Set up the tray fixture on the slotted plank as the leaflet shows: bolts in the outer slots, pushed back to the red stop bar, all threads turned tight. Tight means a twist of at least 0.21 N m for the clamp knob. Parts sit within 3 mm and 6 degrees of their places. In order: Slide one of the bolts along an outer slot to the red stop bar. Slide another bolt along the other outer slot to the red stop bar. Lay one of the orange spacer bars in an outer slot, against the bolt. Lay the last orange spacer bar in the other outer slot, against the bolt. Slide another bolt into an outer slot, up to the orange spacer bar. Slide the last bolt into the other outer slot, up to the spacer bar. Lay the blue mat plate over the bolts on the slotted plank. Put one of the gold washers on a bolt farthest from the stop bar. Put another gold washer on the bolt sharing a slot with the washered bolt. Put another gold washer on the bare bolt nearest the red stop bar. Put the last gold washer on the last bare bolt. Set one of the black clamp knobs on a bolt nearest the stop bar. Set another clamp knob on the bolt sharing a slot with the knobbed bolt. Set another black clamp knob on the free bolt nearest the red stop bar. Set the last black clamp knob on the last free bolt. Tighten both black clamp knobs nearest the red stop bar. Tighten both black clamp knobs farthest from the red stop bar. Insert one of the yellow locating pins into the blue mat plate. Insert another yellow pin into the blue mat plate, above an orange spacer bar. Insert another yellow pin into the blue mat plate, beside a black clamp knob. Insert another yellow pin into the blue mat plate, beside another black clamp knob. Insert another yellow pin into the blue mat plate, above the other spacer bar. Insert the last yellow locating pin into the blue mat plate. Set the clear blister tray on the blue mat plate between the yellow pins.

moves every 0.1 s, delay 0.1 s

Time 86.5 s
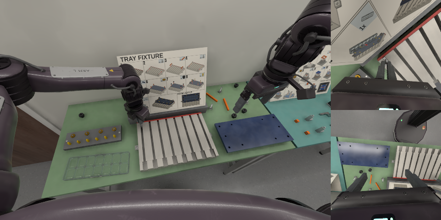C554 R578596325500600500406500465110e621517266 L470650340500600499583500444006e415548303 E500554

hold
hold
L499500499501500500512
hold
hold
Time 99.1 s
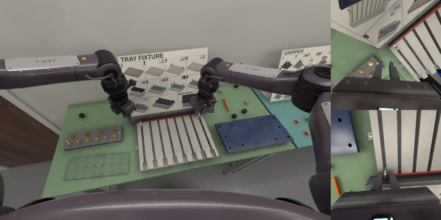C554 R548651355500600500402500481018e593553303 L456636336500600500583500444018e402540293 E500554

R500470493 L482499480
R499473488 L481499480
R499483483 L485499484
R500493484e502485498 L490500490e496501495
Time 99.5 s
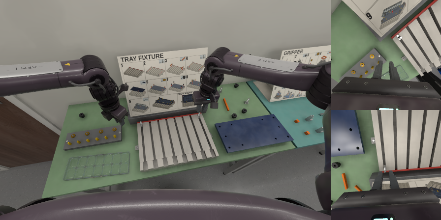C554 R548640351500600501402500481018e598548301 L449636329500600500583500444018e394541287 E500554

R501498491e497487501 L496500495
R501498497499500500500
hold
R500500499
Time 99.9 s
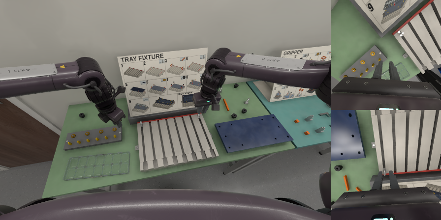C554 R548640349500600500402500481018e598545301 L448636327500600500583500444018e393541286 E500554

B500499502
B499496509
B497491520
B496485533
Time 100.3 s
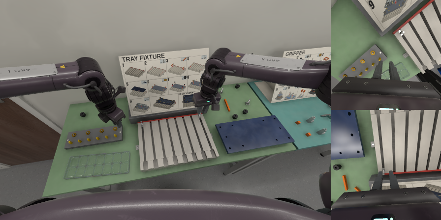C554 R548640349500600500402500481018e598545301 L448636327500600500583500444018e394541286 E500554

B495480544
B494476553
B494472561
B493469568
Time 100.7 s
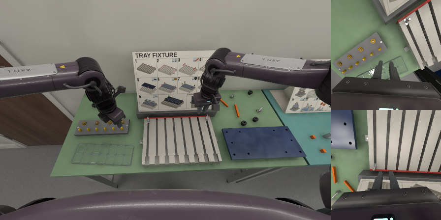C554 R548640349500600500402500481018e598545301 L448636327500600500583500444018e393541286 E500554

B493468573
B493467575
B493466574
B493467573
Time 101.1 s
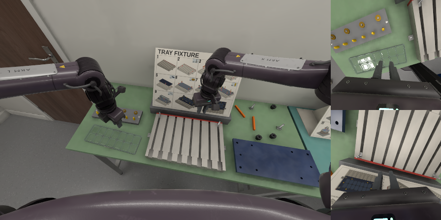C554 R548640349500600500402500481018e598545301 L448636328500600500583500444018e393541286 E500554

B493469570
B493472563
B494475556
B495479548
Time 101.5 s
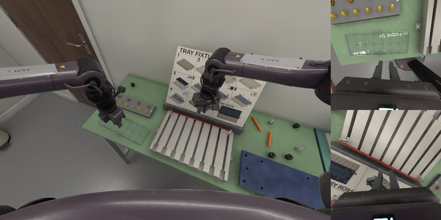C554 R548640349500600500402500481018e597545301 L448636328500600500583500444018e393541286 E500554

B496483537
B497489525
B498494513
hold
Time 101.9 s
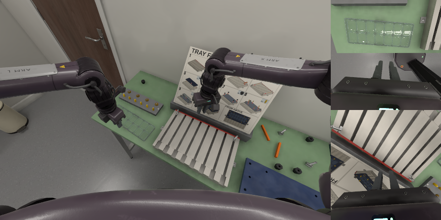C554 R547640349500600500402500481018e597545301 L448636328500600500583500444018e393541286 E500554

hold
hold
hold
hold
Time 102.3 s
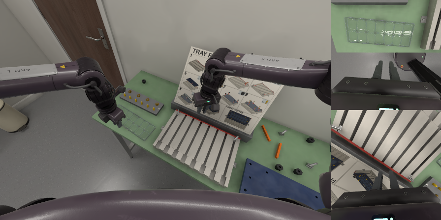C554 R548640349500600500402500481018e598545301 L448636327500600500583500444018e393541286 E500554

hold
R514499487500500500512
R529499475
R540500466
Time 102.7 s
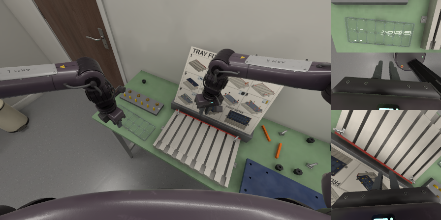C554 R554640344500600500402500481019e605545296 L448636327500600500583500444018e394541286 E500554

R546500460500501500500
R548499458
R548499459e535499454
R547500459e531500451
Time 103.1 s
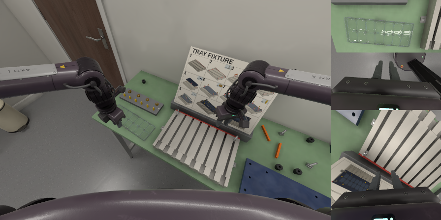C554 R577640325500600500402500482030e622544277 L448636328500600500583500444018e393540286 E500554

R546500460500501500500
R547500459
R548500459
R549499462
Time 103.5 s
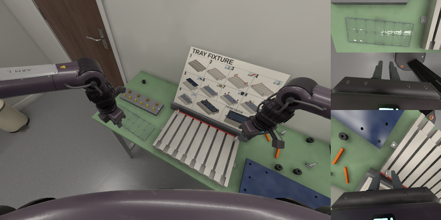C554 R596641310500600500402500483030e634549250 L448636328500600500583500444018e393541286 E500554

R550499468499501500500
R552499490
R551499514500501499500
R543500535500501499500
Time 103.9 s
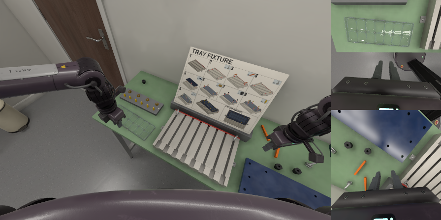C554 R619641306499600500401499484030e635551238 L448636328500600500583500444018e393541287 E500554

R536500548
R531502552
R528505549500502499500e488492555 Le501501501
R520515537501505499500
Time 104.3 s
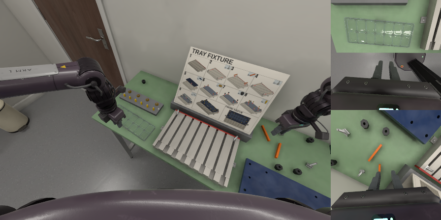C554 R634643326499600499401499485030e632548257 L448636328500600500583500444018e393541286 E500554

R513523525501508499500
R506529511500509499500
R501527504501508499500
R499516500501505500500
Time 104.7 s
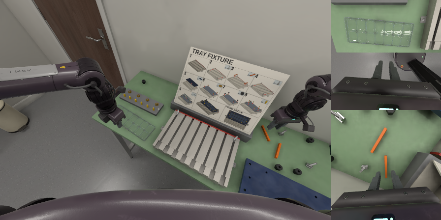C554 R638655334500600499400500497030e628551268 L448636327500600500583500444018e393541286 E500554

hold
hold
hold
hold
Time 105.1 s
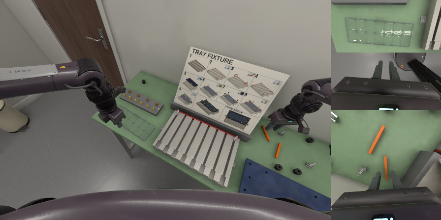C554 R638656334500600500400500499030e628552268 L448636328500600500583500444018e393541286 E500554

hold
R498499499
R498498500
hold
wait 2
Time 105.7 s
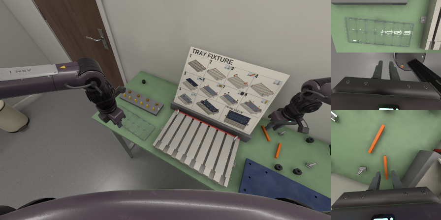C554 R637656334500600500400500499030e627552268 L448636328500600500583500444018e393541286 E500554

R499507498500501500500
R499514498500502499500
R499517498
R499516499
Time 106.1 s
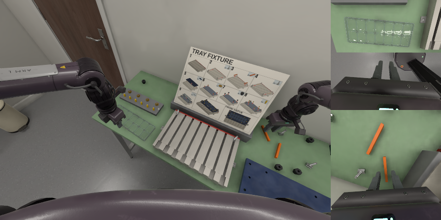C554 R637661334500600500400500501030e626554270 L448636328500600500583500444018e393541286 E500554

R499513498
R499508498500500500470
R499503499
hold
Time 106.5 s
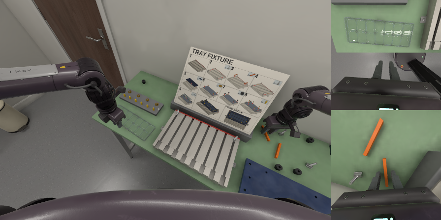C554 R637666334500600499400500501029e626556272 L448636328500600500583500444018e393541286 E500554

hold
hold
hold
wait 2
R499483499500499500500
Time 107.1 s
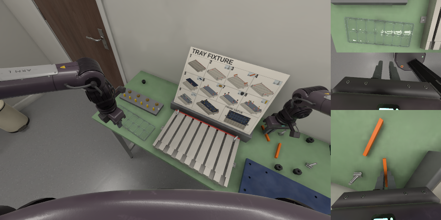C554 R637666334500600499400500501008e626556272 L448636328500600500583500444018e393541286 E500554

R499467499500498500500e504485494
R499458497501497500500
R498457492500495500500
R495463478499489500500
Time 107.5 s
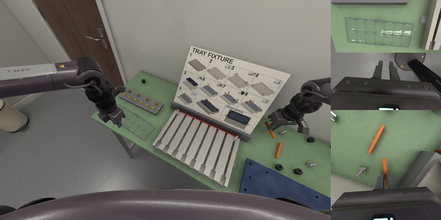C554 R637650333500600501400500497008e629548264 L448635327500600500583500444018e393541286 E500554

R491473464499483500500
R489485450500479500500
R487494442500476500500
R484499439499475500500
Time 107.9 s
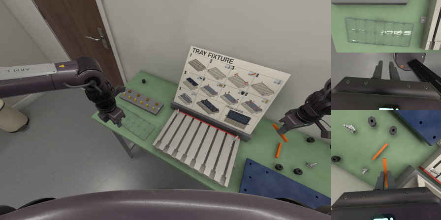C554 R634641316500600500405500470008e634550241 L448635328500600500583500444018e393541286 E500554

R480500442499474500500
R467500457499470500500
R453499475500466501500
R446499499500468501500
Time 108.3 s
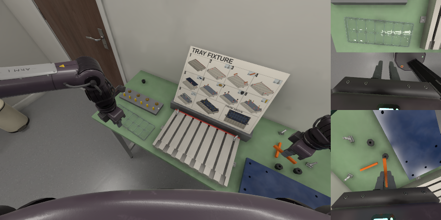C554 R622641295501600500427501432008e633554225 L448635328500600500583500444018e392541287 E500554

R445500518499473500500
R445500527499475500500
R445500528500476500500
R445499528501477501500e491488564
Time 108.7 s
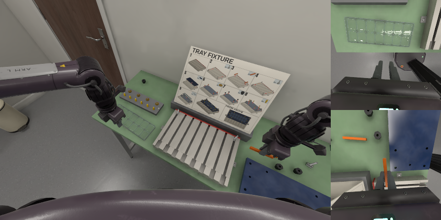C554 R598641302501600499462500408008e634550246 L448636328500600500583500444018e393541287 E500554

R445498527500477501500e484487565
R445498527500476500500e477490566
R445499527501476500500e472493561
R446499528501476500500e465493558
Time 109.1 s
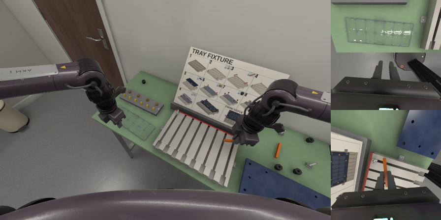C554 R571641316501600500502500400008e625546274 L448636328500600500583500444018e393541286 E500554

R446499528500476500500
R446499528500476501500
R446499528500476501500
R446499527501477500500
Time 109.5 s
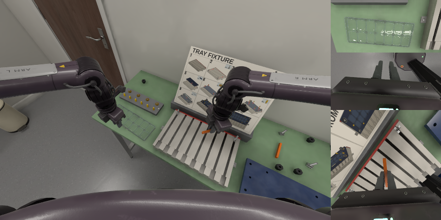C554 R550641327500600499535499406008e606544295 L448636328500600500583500444018e393541286 E500554

R446499527501477500500e446497534
R446500528500476500500e444497529
R448502527501476501500e445500522
R456510522501477501500
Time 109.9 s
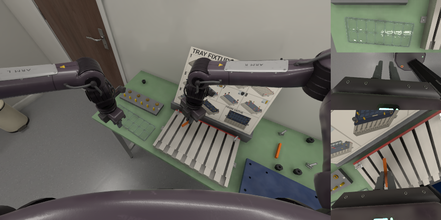C554 R526642340501600499566499425008e582543308 L448636327500600500583500444018e393541286 E500554

R467519517501478500500
R482525509500482500500
R494525503501488501500
R501516500501494501500
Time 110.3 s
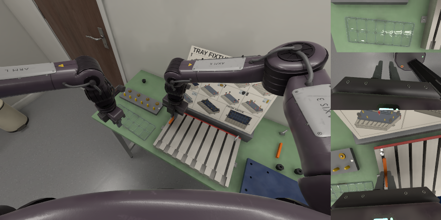C554 R513650346501600500586499448008e569548311 L448635327500600500583500444018e394540286 E500554

hold
hold
hold
hold
